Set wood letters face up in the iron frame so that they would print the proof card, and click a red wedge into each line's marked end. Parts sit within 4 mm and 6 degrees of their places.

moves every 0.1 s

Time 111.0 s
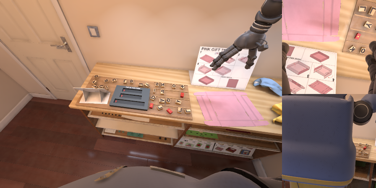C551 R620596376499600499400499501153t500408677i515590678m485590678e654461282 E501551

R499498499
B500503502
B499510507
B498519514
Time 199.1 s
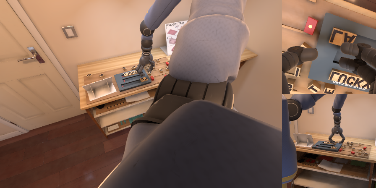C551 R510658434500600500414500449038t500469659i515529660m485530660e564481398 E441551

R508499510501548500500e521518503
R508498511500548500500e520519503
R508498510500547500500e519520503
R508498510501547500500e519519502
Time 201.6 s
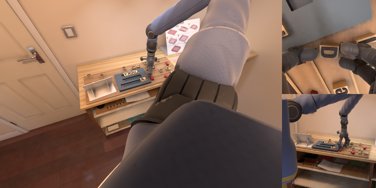C551 R519670448500600500504500600038t500469659i515529660m485530660e587511401 E441551

hold
Rt500505500i500496500m500496500
Rt500506500m500495500
Ri500496501
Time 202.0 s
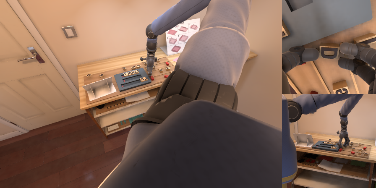C551 R519670449500600500504500600032t500472659i515527660m485527660e587511402 E441551

Rt500503500i500496500m500495500
Rt500497500i500500501m500495500
Rt500498499i500499500m500500499
Rt500501498i500499499m500499499
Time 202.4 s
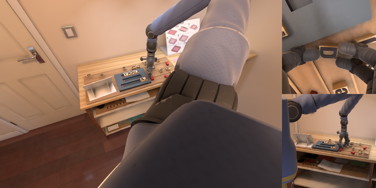C551 R519670449500600500504500600030t500472659i515525660m485523660e587511402 E441551

Rt500502499
Rt500503499i500497499m500498500
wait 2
R501493499
R500485499t500503499
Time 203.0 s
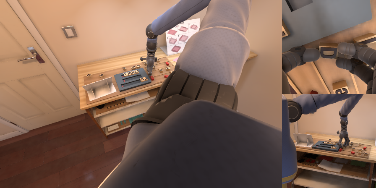C551 R519670448500600500504500600029t500473658i515524660m485524660e587510401 E441551

R499473498501497500500m500497499
R499465495500492500500e496474492
R496469493500481500500e492476494
R493481490500470499500e490483498
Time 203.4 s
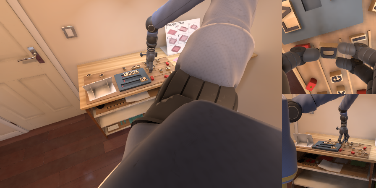C551 R518659448500600501495499600029t500473658i515524660m485524660e586499398 E441551

R491493488500461499500e487490502
R489497487500456500500e485490503
R489499486499454500500e484491503
R489498486500454499500e483491503
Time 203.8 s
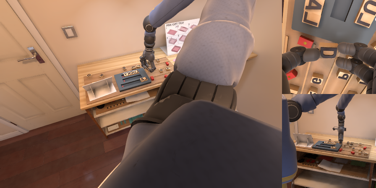C551 R513656443500600500434500575029t500473658i515524660m485524660e580493398 E441551

R489498486500453499500e484490503
R489498486500453500500e483490503
R489498486500453500500e482491503
R489499486500454500500e481492503
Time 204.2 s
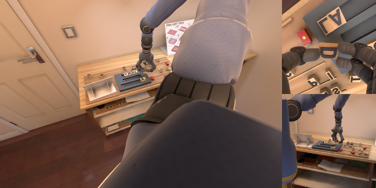C551 R509656437500600500401500514028t500473658i515524660m485524660e572487398 E441551

R488498486500454500500e480491503
R489498486500453499500e479491503
R489498486500453499500e478491502
R489499485500454500500e478492502
